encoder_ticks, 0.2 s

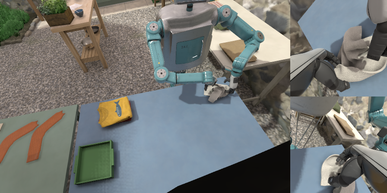R joints 65 11 -83 87 88 -61 -49, 352 86 68, -2 3 -100, -43 90 3, 53, tips 15 13 124, 21 80 125, 4 81 126. L joints 43 50 -60 116 48 -84 50, 373 223 42, -45 6 -89, -88 11 45, 60, tips 15 -10 125, 21 -85 126, 4 -85 125. Torso joints 336. Base. Camera 948 -444 938, -60 4 -80, 23 97 -12
2783,2170,1103,3036,3045,1356,1494,53,15,13,124,21,80,125,4,81,126,2537,2622,1367,3367,2599,1088,2612,60,15,-10,125,21,-85,126,4,-85,125,336,0,0,2048

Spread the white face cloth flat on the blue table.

2783,2170,1103,3035,3045,1355,1494,53,15,13,124,21,80,125,4,81,126,2520,2636,1367,3395,2563,1111,2630,61,15,-10,125,21,-85,126,4,-85,125,336,0,0,2048
